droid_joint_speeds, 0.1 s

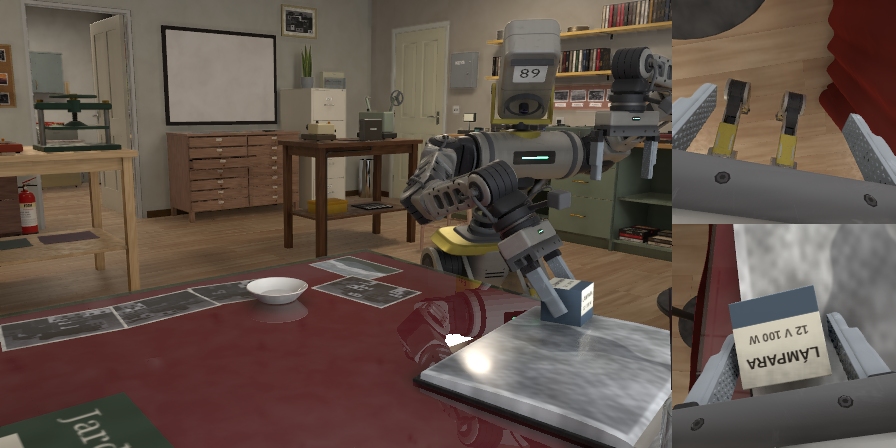R joints 72 33 -40 46 71 -75 -35, 680 -313 44, 49 36 -80, 59 -81 0, 72. L joints 123 7 -97 74 122 -97 67, 430 -15 202, 0 0 -100, 0 -100 0, 110. Torso joints 225. Camera 1406 -872 323, -95 26 -19, 27 96 0

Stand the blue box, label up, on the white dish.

[0.00, 0.00, 0.00, -0.01, 0.00, 0.00, -0.01, 0.44, 0.00, 0.00, 0.00, 0.00, 0.00, 0.00, 0.00, 0.00, 0.000]
